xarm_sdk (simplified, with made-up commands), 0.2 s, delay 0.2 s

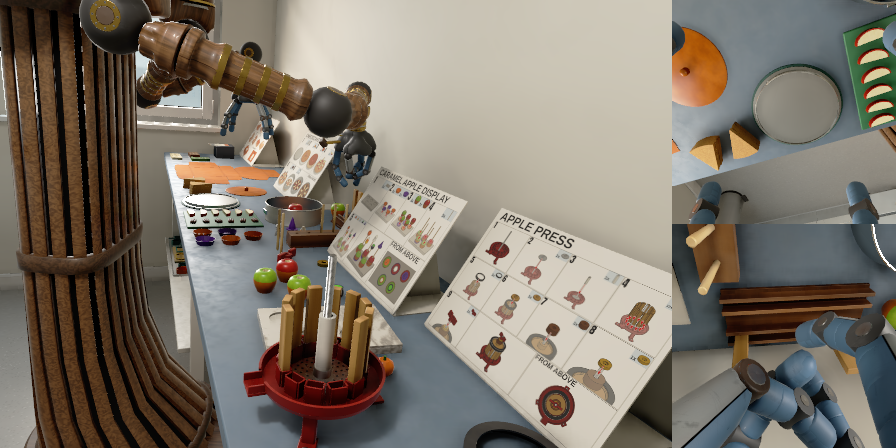R 612 280 184, 5 17 -98, 40 90 18, 0, tips 0 34 119, 27 0 179, 0 27 179, 18 0 148. L 217 602 286, 0 0 -100, 71 -71 0, 195, tips 0 110 179, 110 0 179, 0 -110 179, -110 0 179. Base. Camera 495 -1229 479, 5 96 -28, 100 -2 9
right.set_servo_cartesian([611.7, 280.0, 183.8, 169.8, -1.3, 156.1])
right.set_gripper_position(0)
right.move_thumb(0.0, 34.3, 119.3)
right.move_index(27.4, -0.1, 178.7)
right.move_middle(-0.5, 27.2, 179.3)
right.move_ring(17.9, 0.3, 147.6)
left.set_servo_cartesian([216.5, 601.6, 286.2, 179.8, -0.1, 44.9])
left.set_gripper_position(850)
left.move_thumb(0.0, 109.8, 178.8)
left.move_index(109.8, 0.0, 178.8)
left.move_middle(0.0, -109.8, 178.8)
left.move_ring(-109.8, 0.0, 178.8)
base.move(0.0, 0.0, 0.0)

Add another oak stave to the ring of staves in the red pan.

right.set_servo_cartesian([644.5, 371.7, 181.1, 168.6, -0.6, 156.2])
right.move_thumb(0.0, 34.3, 121.3)
right.move_index(27.5, -0.1, 178.7)
right.move_middle(-0.5, 28.0, 180.2)
right.move_ring(18.4, 0.2, 146.3)
left.set_servo_cartesian([216.5, 601.6, 286.3, 179.8, -0.1, 44.9])
base.move(0.0, -0.1, 0.0)
